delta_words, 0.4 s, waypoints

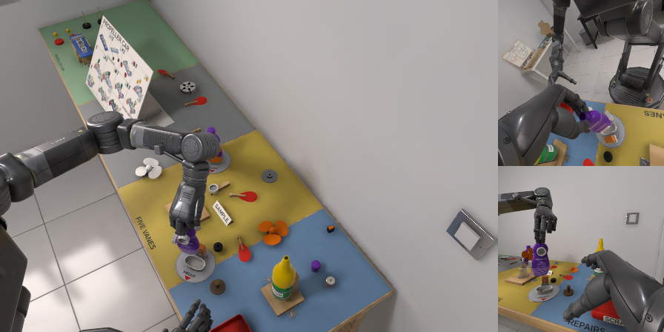R -162 1036 379, 5 57 82, 74 -57 36, 96, tips 15 -12 123, 21 106 124, 4 106 125, -13 107 122, -28 104 102. L -167 952 595, -3 100 0, 32 1 95, 11, tips 15 -31 124, 25 -56 126, 7 -58 125, -10 -43 56, -22 -42 51. Base. Camera 1168, 0 77 64, 100 0 0

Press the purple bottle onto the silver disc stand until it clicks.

R right 0 tipaway 0t500500500 L right 10 down 42 near 8 cw 16 close 11t504480493i497511496m499508497r500500500l500500500
